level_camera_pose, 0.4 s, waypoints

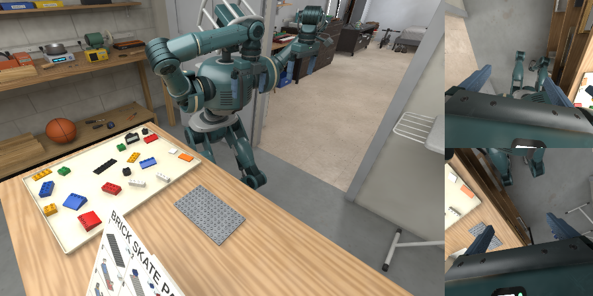R 96 331 796, 0 100 0, 87 0 49, 110. L 320 305 918, 0 100 0, -85 0 -52, 110. Base. Camera 626, 0 60 80, 100 0 0
R524583449500600500587500549110 L580576479500600500415500448110 B500500500

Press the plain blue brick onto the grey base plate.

R514584438504600497599497512110
